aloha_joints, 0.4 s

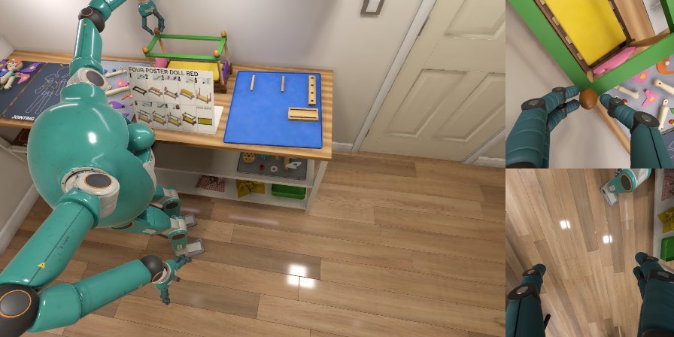R joints 65 134 -113 144 69 -36 -22, 112 -456 64, 1 1 -100, 64 77 1, 126, tips 0 -75 146, 12 74 147, -12 74 147. L joints 45 101 -39 47 -77 94 166, 318 751 246, 1 0 -100, -92 -39 0, 29, tips 0 24 146, 12 -23 147, -12 -22 146. Torso joints 473. Base. Camera 365 -686 1024, 14 49 -86, 93 -36 -5
[0.790, 1.764, -0.686, 0.816, -1.341, 1.632, 2.898, 0.23, 0.000, 0.024, 0.146, 0.012, -0.023, 0.147, -0.012, -0.022, 0.146, 1.130, 2.331, -1.972, 2.506, 1.205, -0.635, -0.379, 1.00, 0.000, -0.075, 0.146, 0.012, 0.074, 0.147, -0.012, 0.074, 0.147, 0.473, 0.000, 0.000, 0.000]

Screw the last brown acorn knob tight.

[0.791, 1.762, -0.685, 0.813, -1.343, 1.633, 2.877, 0.16, 0.000, 0.019, 0.146, 0.012, -0.018, 0.147, -0.012, -0.018, 0.146, 1.130, 2.331, -1.972, 2.506, 1.205, -0.635, -0.379, 1.00, 0.000, -0.075, 0.146, 0.012, 0.074, 0.147, -0.012, 0.074, 0.147, 0.473, 0.000, 0.000, 0.000]
